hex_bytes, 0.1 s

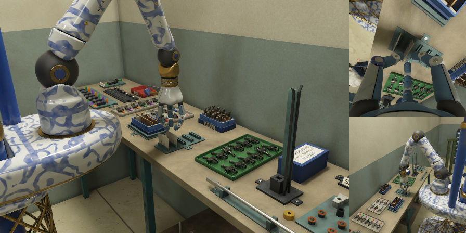R -29 457 1073, -1 100 0, 82 0 57, 19, tips 0 -17 147, 15 9 147, -15 9 147. Base. Camera 539, -1 37 93, 100 4 0

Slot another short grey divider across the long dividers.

7FF800835800800800DDE800800800800800800800800800800800800
